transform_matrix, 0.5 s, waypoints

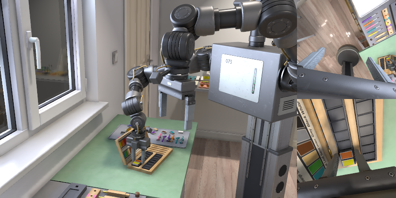R 420 -332 38, 0 0 -100, -53 85 0, 41. L 598 178 457, 0 0 -100, 0 -100 0, 110. Base. Camera 1089 809 756, -51 -81 -29, -85 53 2
right matrix: -0.849 -0.528 -0.003 0.420 -0.528 0.849 0.004 -0.332 0.001 0.005 -1.000 0.038; gripper: 0.041
left matrix: 1.000 0.000 0.000 0.598 0.000 -1.000 0.000 0.178 0.000 0.000 -1.000 0.457; gripper: 0.110
base: 0.000 0.000 0.000

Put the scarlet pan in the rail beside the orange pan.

right matrix: -0.845 -0.534 -0.003 0.411 -0.534 0.845 0.003 -0.337 0.001 0.004 -1.000 0.057
left matrix: 1.000 0.000 0.000 0.598 0.000 -1.000 0.000 0.177 0.000 0.000 -1.000 0.457
